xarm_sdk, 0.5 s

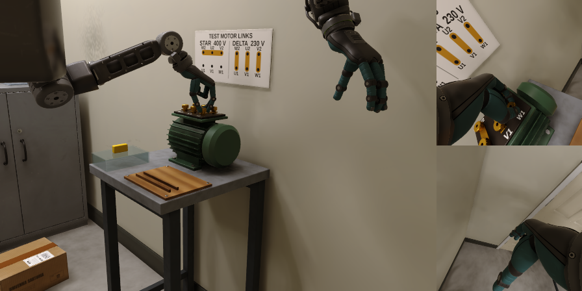R 628 -66 276, 3 3 -100, -7 -100 -3, 96, tips 15 -12 123, 21 106 124, 4 106 125, -13 107 122. L 526 453 186, -1 2 -100, -99 14 1, 8, tips 26 -36 123, 23 -63 126, 5 -56 123, -10 -42 57. Base. Camera 31 -580 370, 46 85 -26, 88 -47 2
right.set_servo_cartesian([628.5, -65.8, 276.4, -178.2, -1.8, -4.0])
right.set_gripper_position(850)
right.move_thumb(14.9, -12.1, 123.1)
right.move_index(21.1, 105.7, 124.2)
right.move_middle(3.9, 106.3, 125.3)
right.move_ring(-12.6, 106.7, 121.6)
left.set_servo_cartesian([525.9, 452.9, 186.0, 179.5, 0.8, -98.3])
left.set_gripper_position(73)
left.move_thumb(26.3, -36.2, 123.2)
left.move_index(23.0, -63.1, 125.6)
left.move_middle(5.2, -55.7, 123.1)
left.move_ring(-10.0, -41.6, 57.1)
base.move(0.0, 0.0, 0.0)

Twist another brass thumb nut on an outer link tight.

right.set_servo_cartesian([628.7, -67.1, 276.9, -178.3, -1.8, -4.0])
left.set_servo_cartesian([526.6, 449.0, 187.8, 179.6, 0.4, -148.5])
left.set_gripper_position(4)
left.move_thumb(9.1, -59.1, 112.6)
left.move_index(21.9, -46.6, 119.8)
left.move_middle(5.4, -50.9, 120.3)
left.move_ring(-10.0, -42.5, 55.9)
base.move(0.0, 0.0, -0.1)
